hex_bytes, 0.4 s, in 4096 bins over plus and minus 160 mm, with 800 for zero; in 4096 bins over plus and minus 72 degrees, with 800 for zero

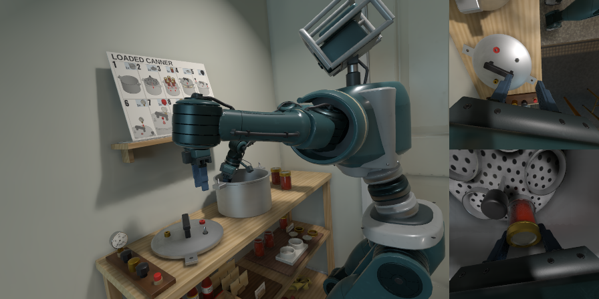R -35 306 996, -37 92 12, -31 -1 -95, 57. L -97 195 707, 1 100 -1, 46 -2 -89, 50. Base. Camera 397, -2 13 99, 99 12 0

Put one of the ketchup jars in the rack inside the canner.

7FE7FE81680080080061A8008008008008008008B2800800800
